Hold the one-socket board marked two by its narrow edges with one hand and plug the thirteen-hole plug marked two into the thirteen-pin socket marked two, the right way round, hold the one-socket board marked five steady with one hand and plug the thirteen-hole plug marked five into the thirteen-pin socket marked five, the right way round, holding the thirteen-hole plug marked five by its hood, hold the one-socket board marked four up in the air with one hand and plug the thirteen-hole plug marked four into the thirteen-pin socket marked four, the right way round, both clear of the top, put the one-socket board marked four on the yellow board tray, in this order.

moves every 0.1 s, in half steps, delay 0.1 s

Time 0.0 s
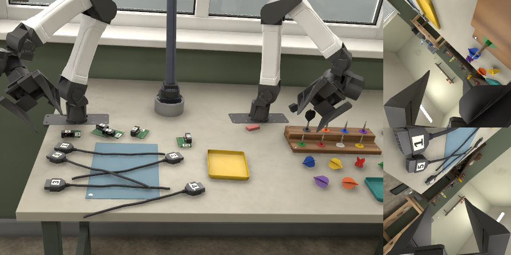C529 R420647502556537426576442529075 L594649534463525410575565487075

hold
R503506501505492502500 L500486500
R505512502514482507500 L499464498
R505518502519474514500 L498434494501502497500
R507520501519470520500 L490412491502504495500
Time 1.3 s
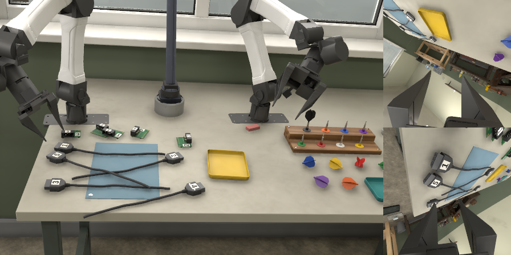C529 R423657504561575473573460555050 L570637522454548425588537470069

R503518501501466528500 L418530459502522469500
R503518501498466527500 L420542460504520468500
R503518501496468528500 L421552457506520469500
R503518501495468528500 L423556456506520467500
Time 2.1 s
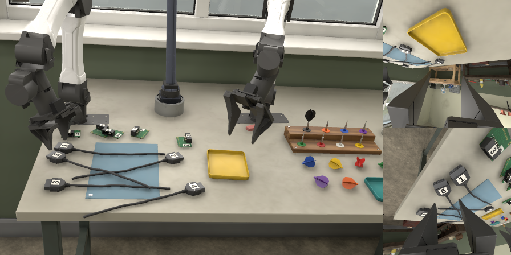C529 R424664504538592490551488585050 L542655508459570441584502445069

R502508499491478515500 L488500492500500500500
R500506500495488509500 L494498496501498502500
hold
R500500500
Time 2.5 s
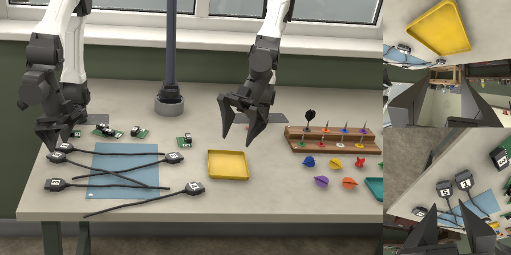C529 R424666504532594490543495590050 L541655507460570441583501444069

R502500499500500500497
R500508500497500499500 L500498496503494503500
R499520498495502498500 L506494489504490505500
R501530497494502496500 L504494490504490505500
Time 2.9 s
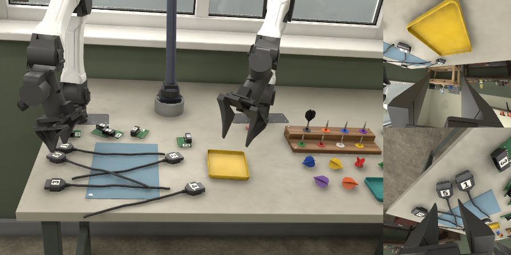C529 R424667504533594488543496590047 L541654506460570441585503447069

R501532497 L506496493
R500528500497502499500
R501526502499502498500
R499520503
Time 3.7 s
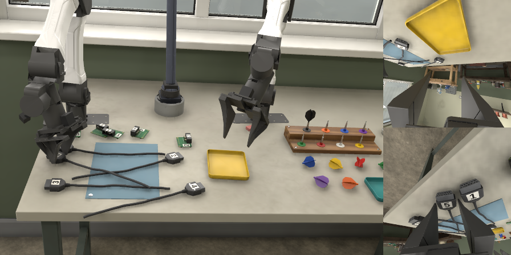C529 R424675503534593486544498590047 L542654505461570440586505449069

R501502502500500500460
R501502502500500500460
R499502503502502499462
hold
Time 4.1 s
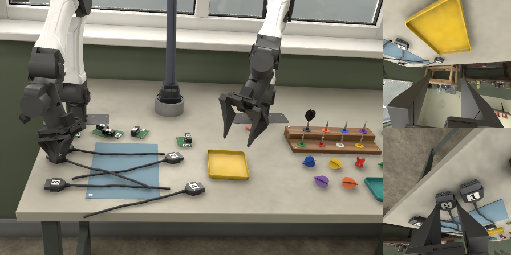C529 R424675503534593486544498590036 L542654505461570440586505449069

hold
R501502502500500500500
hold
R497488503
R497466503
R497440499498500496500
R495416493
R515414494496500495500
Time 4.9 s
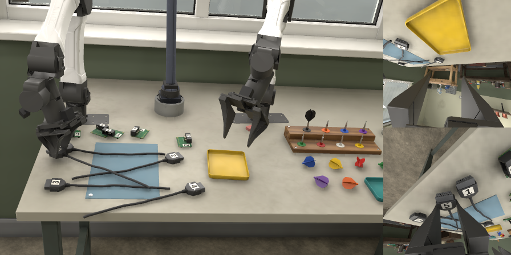C529 R424667504535593486545497589037 L542654505461570440586505449069

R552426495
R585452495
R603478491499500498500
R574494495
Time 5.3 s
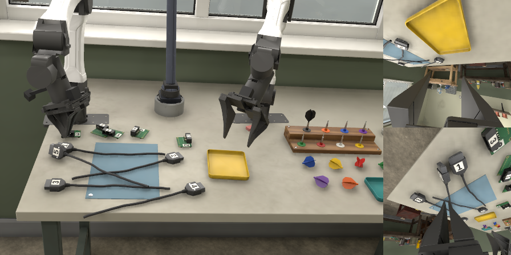C529 R435655503537592485544497590000 L541654505461570440586505449069

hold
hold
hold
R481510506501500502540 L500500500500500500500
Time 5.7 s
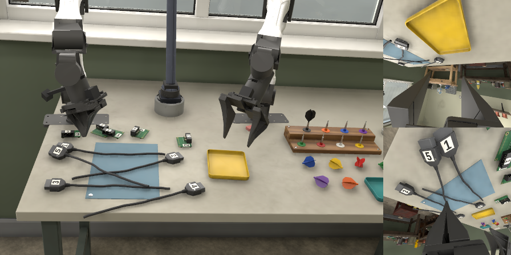C529 R442655503537591485544497590000 L542654505461570440586505449069

R457522512502500506540
R438536517504500509539
R431540521504500509500
R435538521503500507500
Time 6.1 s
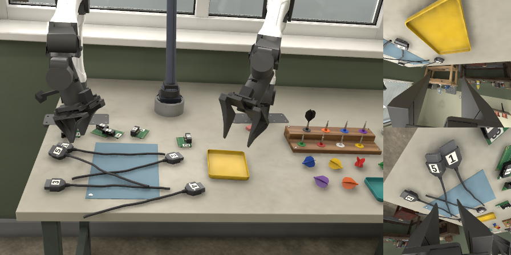C529 R433660505534593486544497590050 L541654505461570440586505449069

R448532515502500506500
R469518509502500504500
R486508504
hold
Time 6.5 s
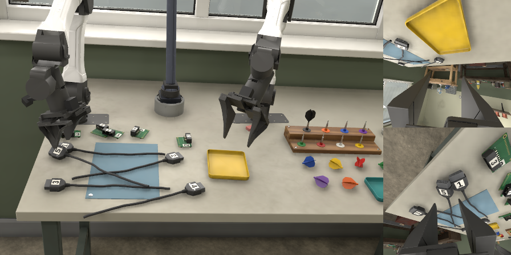C529 R424665507530594487545498589050 L541654505461570440586505449069

hold
R494504500514498496497
R488506498527496491500
R487504495536496487500
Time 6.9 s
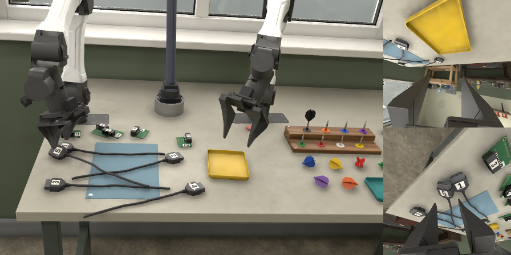C529 R424665507532595493544492590047 L541654505461570440586505449069

R487502495535496485500
R485500495537496484500
R485500495537496484500
R484500494534496483500
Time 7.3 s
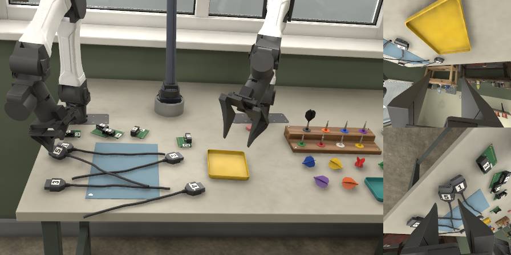C529 R421666506540590518539466585047 L541654505461570440586505449069

R487500495531498485500
R492500497519498490500
hold
hold
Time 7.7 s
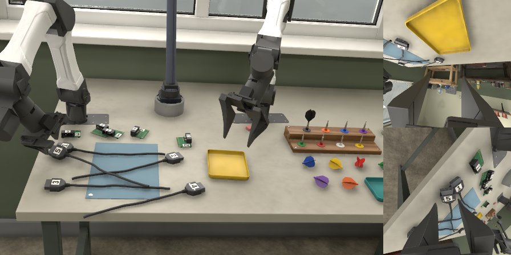C529 R419666506547582534534448578047 L541654505461570440586505449069

hold
R509512505503502501500
R515524511
R517530515503502501500
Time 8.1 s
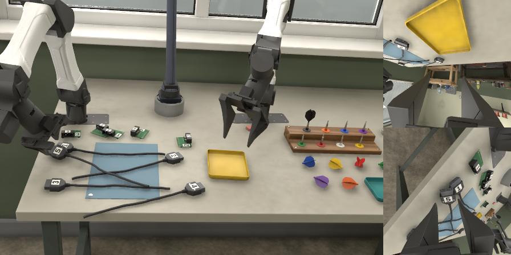C529 R420668507546582534535448578047 L541654505461570440586505449069

R516526513
R515520509
R509512507
R506506504
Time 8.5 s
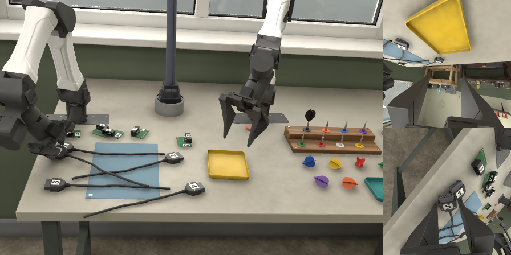C529 R422671509546582534536448577046 L541654505461570440586505449069

R506506504500500500500
hold
R506506504502500499460
R506506504502500499460
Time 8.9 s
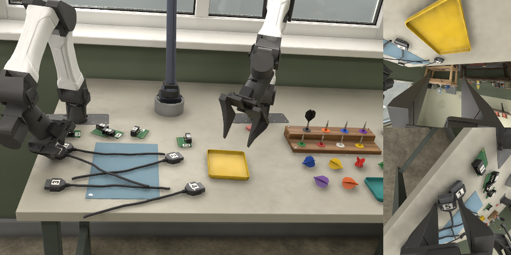C529 R422671509545583534536448578040 L541654505461570440586505449069

R505506502501500497460
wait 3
R505502502
R503484503497500499500
R503464503494500500500
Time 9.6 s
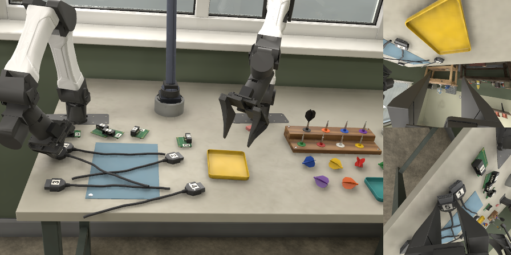C529 R422671509545583533536449578036 L541654505461570440586505449069

R502452499481500506500
R498454496467500510500
R497458499461500510500
R499464503461500510500
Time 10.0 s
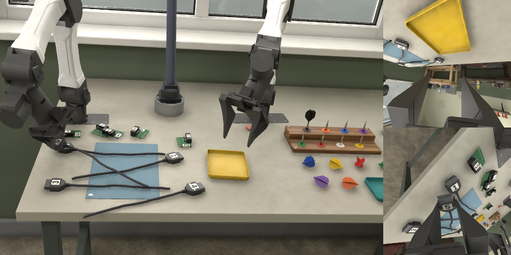C529 R422662508541590517538466586036 L541654505461570440586505449069

R499466503461502510500
R505468502463504509500
R533472497468504507500
R568480491476504506500
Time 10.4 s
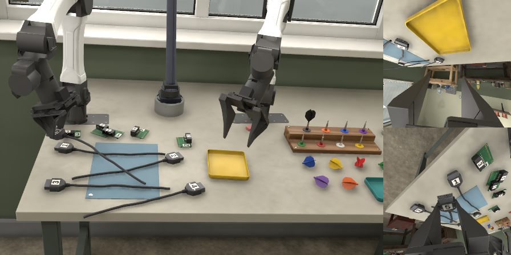C529 R424656508536593493541491591036 L541654505461570440586505449069

R597490487486506504500
R609498486494508500500
R616502488497508499500
R618502487
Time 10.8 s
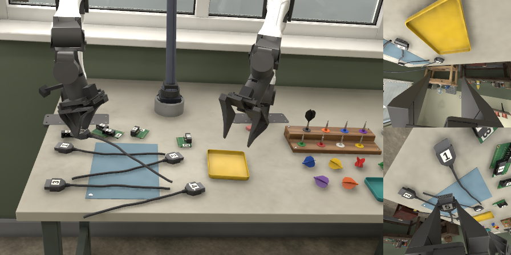C529 R444655506534593485545497589036 L541654505461570440586505449069

R617502485498506501500
R620502482497506499500
R620502480497506499500
R621502477497506499500
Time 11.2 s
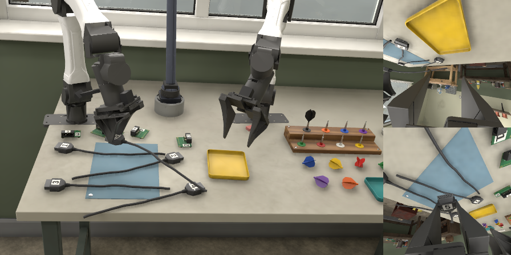C529 R467656503534593483549498587036 L541654505461570440586505449069

R619504478497506499500
R621504479497506499500
R620502482
R621506484499504498500
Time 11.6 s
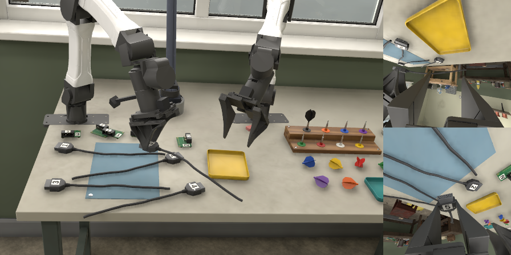C529 R490657499533592481552499585036 L541654505461570440586505449069

R607524487502506504500
R589548491506504508500
R557566496507502512500
R523574499508500514500
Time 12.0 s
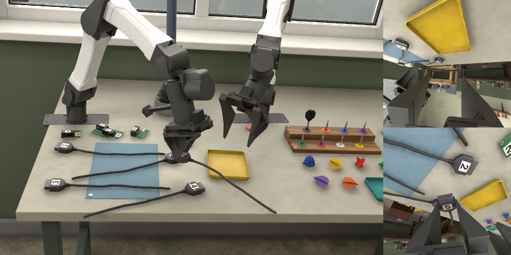C529 R508665497529594483554499584036 L541654505461570440586505449069

R504564500
R506548498502500504500
R506528498
R504518498500500500512
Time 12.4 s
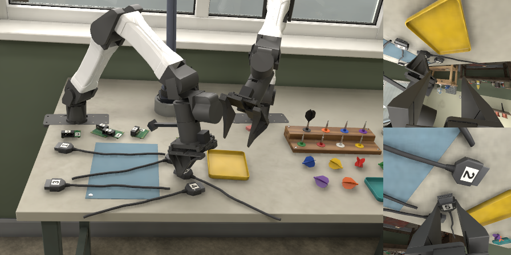C529 R508673497524596485555499584036 L541654505461570440586505449069

R504518498
hold
hold
hold
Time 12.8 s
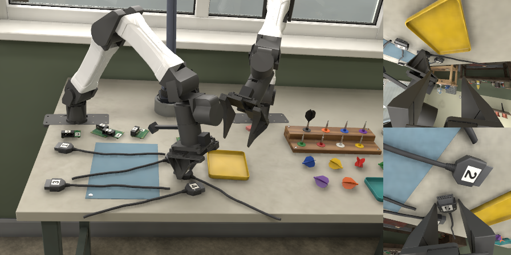C529 R509675497525596485554499584048 L541654505461570440586505449069

hold
R499506503501500502521
R495488504
R489466505500498500500
R470446517500490500500
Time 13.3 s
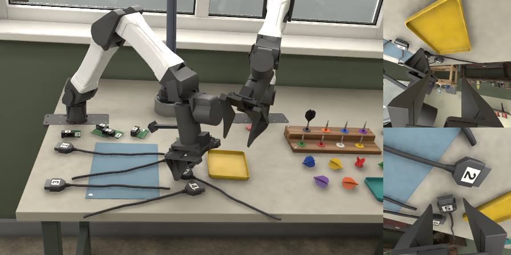C529 R507673497524596486554499584069 L541654505461570440586505449069

R450438530499480498500
R428448541498474496500
R417462546498470496500
R411474553499468498500
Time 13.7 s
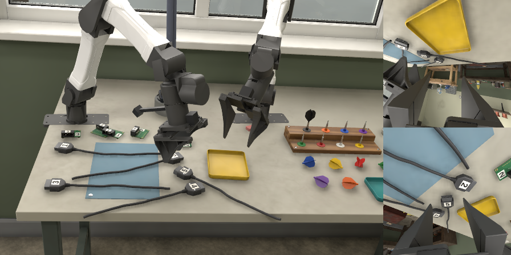C529 R495663504528595489540499592069 L541654505461570440586505449069

R420480558502466499500
R456490566502464499500
R500502572501464497500
R537512573499466498500
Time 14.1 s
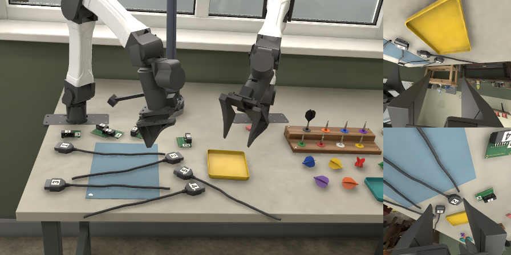C529 R486660516531595496517499599069 L541654505461570440586505449069

R563518578499468498500
R574520577499468498500
R570522574502470499500
R559520562500476500500
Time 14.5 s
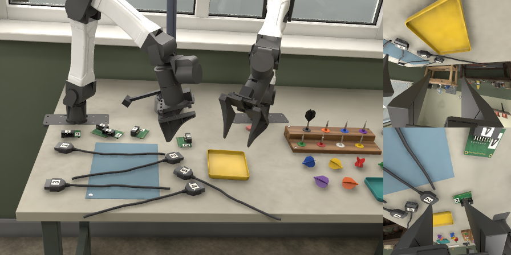C529 R499664531532595503495498600069 L541654505461570440586505449069

R546516548500482500500
R528508530500488500500
hold
hold
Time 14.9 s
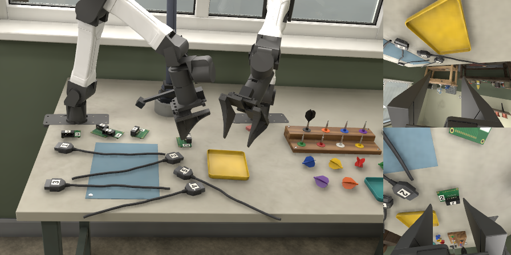C529 R505666538531595506486499599069 L541654505461570440586505449069

hold
R503512503501500497497
R507524506
R503534507501500497500
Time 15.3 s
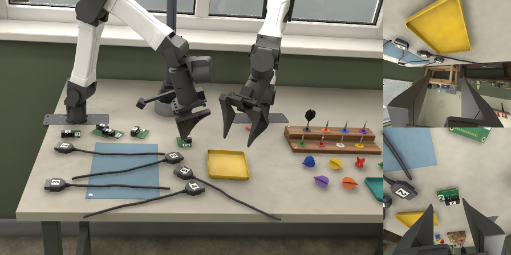C529 R505668538533594506487499599066 L541654505461570440586505449069

R502534506
R500530504
R501526502
R499522503
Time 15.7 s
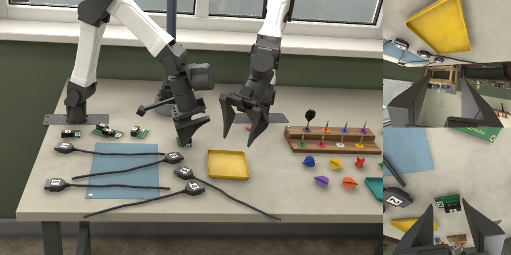C529 R506673538533594506487499599066 L541654505461570440586505449069

R500518504
R499512503
R499510503503500501460
R499510503503500501460
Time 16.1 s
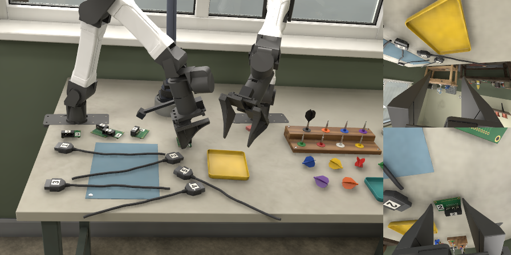C529 R506675538533594506487498599055 L541654505461570440586505449069

R501510502500500500460
R501510502500500500490
R499510498500500500490
R498510501501500502490
R499506503
R500488500
R499466498501504502500
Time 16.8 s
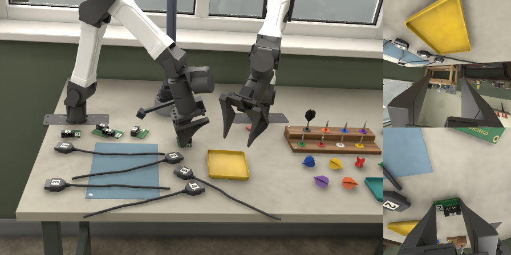C529 R505674538533594507487497599054 L541654505461570440586505449069

R500452500500512500500
R500450496497526497500
R498466496497534497500
R497482497499538498500
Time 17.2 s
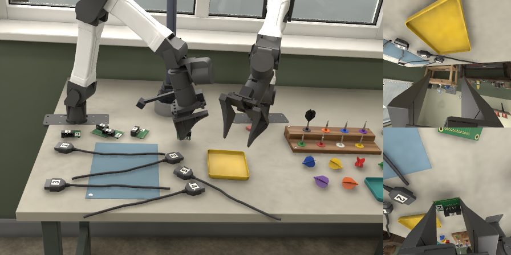C529 R505667538533594501502498600054 L541654505461570440586505449069

R495492498499540498500
R493496499499540498500
R493498499500540500500
R493500499500540500500
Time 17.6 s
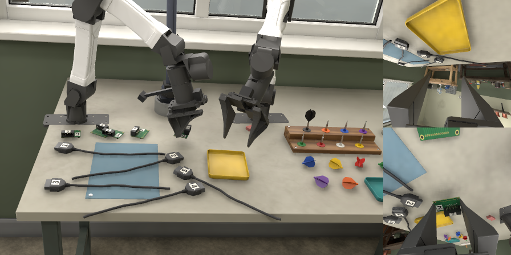C529 R503666538532594492529498596054 L541654505461570440586505449069

R493500499500540500500
R491498499497542499500
R493498499497542499500
R491498499500540500500
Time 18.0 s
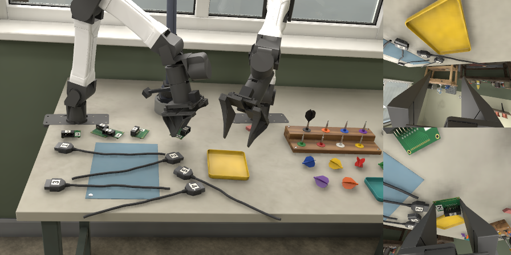C529 R502666537529594483554499584054 L541654505461570440586505449069

R491498499500540500500
R492498501500540500500
R492498497497540499500
R492498497498540501500
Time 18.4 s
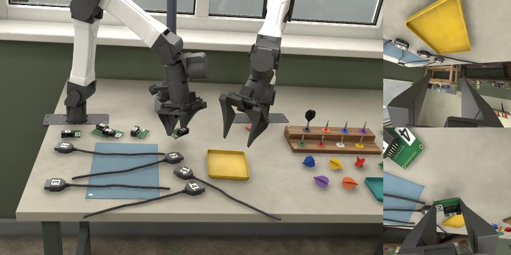C529 R501666537523594475575499566054 L541654505461570440586505449069

R493498499500540500500
R494498500500540500500
R494498500500540500500
R495498498498540501500
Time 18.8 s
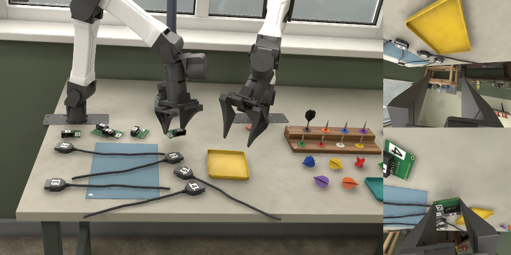C529 R499666537515594470590499543054 L541654505461570440586505449069

R495500498498540501500
R493500499500542500500
R493500499500542500500
R494500500500540500500
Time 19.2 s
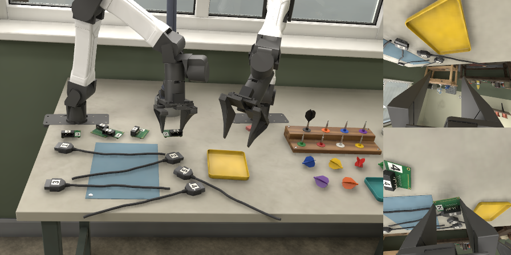C529 R497666537506594467599500516054 L541654505461570440586505449069

R493500499498540501500
R492500501498540501500
R493500499498540501500
R493500499500540500500
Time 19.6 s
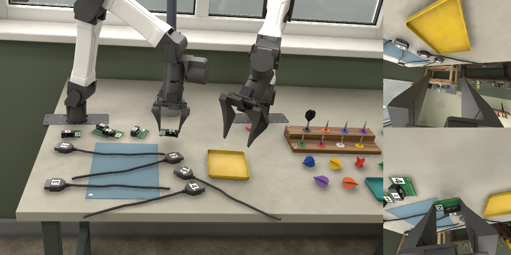C529 R495666537496594466599500489054 L541654505461570440586505449069

R493498499500540500500
R492498501500540500500
R494500500500540500500
R493504499498540501500
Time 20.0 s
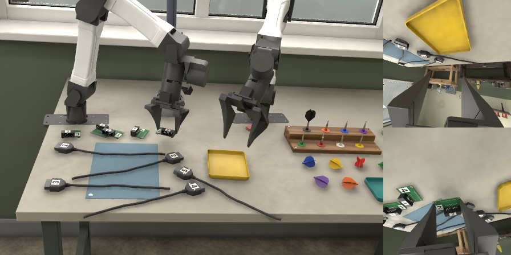C529 R494666537487594469593500462054 L541654505461570440586505449069

R493518499498536501500
R496534500500530500500
R496542500500518500500
R496540500
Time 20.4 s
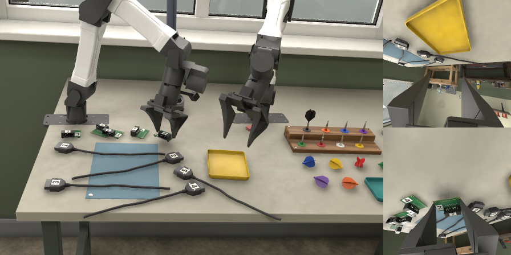C529 R493671537481594471583500445054 L541654505461570440586505449069

R497530499
R501520497500502500513
hold
R503508497500502500500
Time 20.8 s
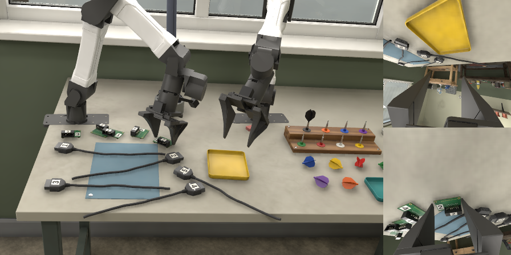C529 R492674537480594472583501445067 L541654505461570440586505449069

R506510493
hold
hold
R507510495
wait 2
R503484492501502497500
R497460488502504495500
R479446476511510489500
R457448466521516483500 L496500502
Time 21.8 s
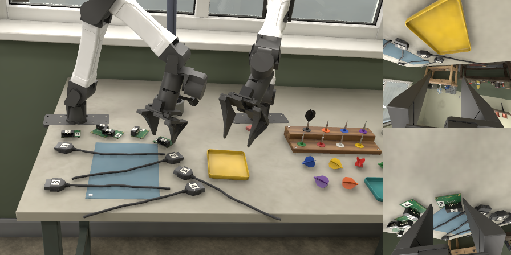C529 R491670536480594474582501443067 L541654505461570440586505449069

R438456457526520478500 L480506515
R430466458527518478483 L460510530
R428474459529518477500 L436516549
R438478461529518475500 L422518557497500499500
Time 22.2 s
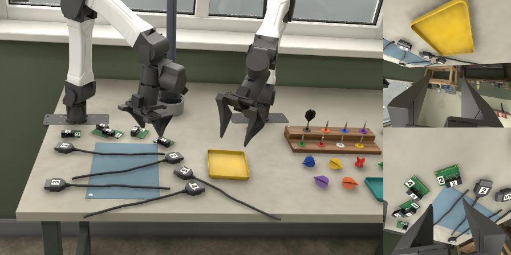C529 R479662527492599493574501433050 L536655509461570441586505449069

R466486465528520473500 L413522562
R501494467526520474500 L409526567
R540506472526520474500 L407528567499500498500
R571514472523520473500 L407528567
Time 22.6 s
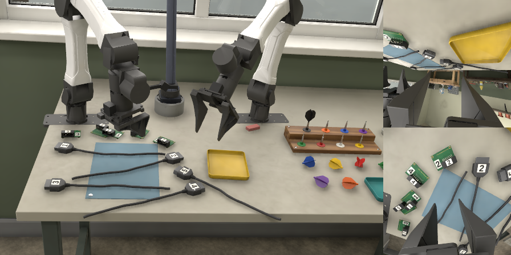C529 R475660520509599511565502424050 L518659521461569440586504449069

R587518474523522471500 L409528567499500498500
R589520475520522470500 L415526562499498498500
R586518477518518471500 L428520550
R578516480516514476500 L442512537497500499500
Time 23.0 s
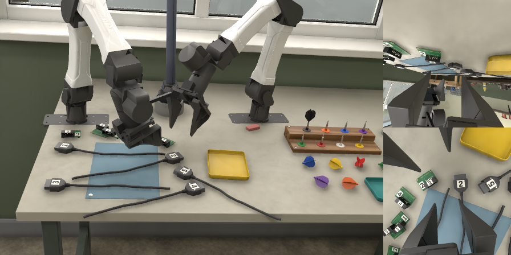C529 R491664516531592523554503416050 L501665534462570439586503449069

R551508487511510485500 L466506523
R522504495 L486502508
hold
hold
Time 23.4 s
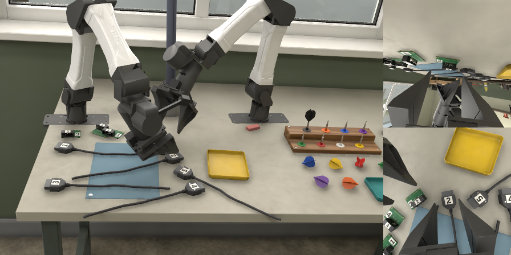C529 R500665513540588526550503413050 L496666538462570439586502449069

R504512500501500497497 L497512497502498504497
R507526501500500496500 L497526497504496505500
R506534504 L498536501503496503500
R502532504501500497500 L501536502
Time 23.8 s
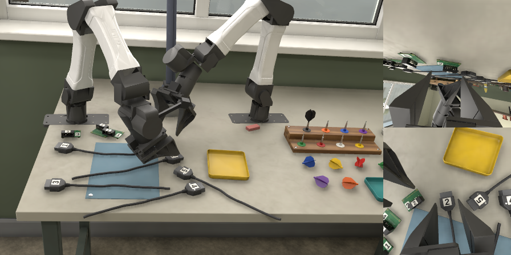C529 R500669513542587526550502413047 L495670538462570439586504450066

R502526504 L502532499
R502524506 L502526499
R501520502 L501520502
R501516502 L502516499
